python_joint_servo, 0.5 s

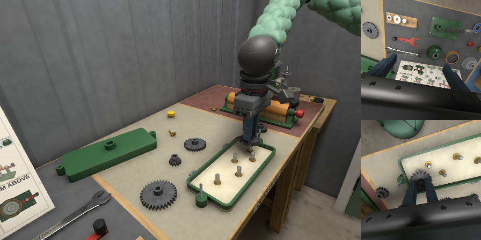R joints 120 17 -104 127 -69 70 -77, 469 105 67, 0 0 -100, 0 100 0, 20. L joints 16 109 3 106 113 -103 16, 538 659 275, 0 0 -100, 0 100 0, 110. Torso joints 454. Camera 247 567 366, 66 -61 -45, -70 -71 -7
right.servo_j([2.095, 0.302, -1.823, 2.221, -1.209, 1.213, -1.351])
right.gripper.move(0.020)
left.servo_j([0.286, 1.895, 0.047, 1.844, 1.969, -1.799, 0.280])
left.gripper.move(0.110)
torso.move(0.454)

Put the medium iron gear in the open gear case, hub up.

right.servo_j([2.070, 0.288, -1.859, 2.226, -1.256, 1.183, -1.335])
right.gripper.move(0.000)
left.servo_j([0.277, 1.897, 0.052, 1.841, 1.970, -1.797, 0.278])
